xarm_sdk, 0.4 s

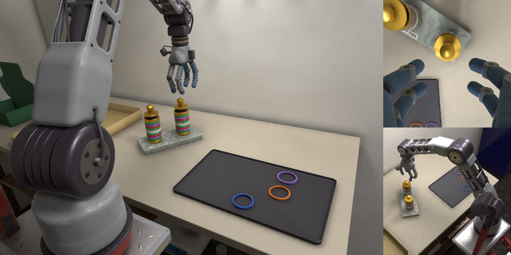R 863 135 220, 0 0 -100, 100 -2 0, 59, tips 19 -38 147, 18 37 146, -18 38 146, -18 -37 146. Base. Camera 60 -411 524, 75 49 -44, 52 -85 -7
arm.set_servo_cartesian([862.9, 134.5, 220.2, -179.9, -0.1, 88.8])
arm.set_gripper_position(399)
arm.move_thumb(18.6, -37.9, 146.6)
arm.move_index(18.4, 37.4, 146.2)
arm.move_middle(-18.4, 37.5, 146.2)
arm.move_ring(-18.4, -37.5, 146.3)
base.move(0.0, 0.0, 0.0)

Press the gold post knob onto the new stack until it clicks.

arm.set_servo_cartesian([860.2, 116.4, 265.6, -179.7, -0.1, 88.7])
arm.set_gripper_position(404)
arm.move_thumb(18.6, -38.5, 146.6)
arm.move_index(18.4, 38.0, 146.2)
arm.move_middle(-18.4, 38.2, 146.2)
arm.move_ring(-18.4, -38.1, 146.3)
base.move(0.0, -0.1, 0.0)
